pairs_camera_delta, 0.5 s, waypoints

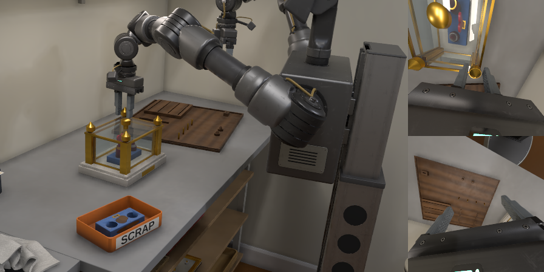R 66 -254 1670, -8 93 34, 22 35 -91, 110. L -251 -74 1515, -9 93 35, -86 -25 44, 33. Base. Camera 1423, 8 -93 -35

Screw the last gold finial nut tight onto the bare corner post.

R: position x=+0 y=+0 z=+0 | L: position x=+1 y=+0 z=+1 rotation rx=+5.1 ry=-58.2 rz=-21.7 grip=+1 | base forward=+0 left=+0 turn_left=+0.0
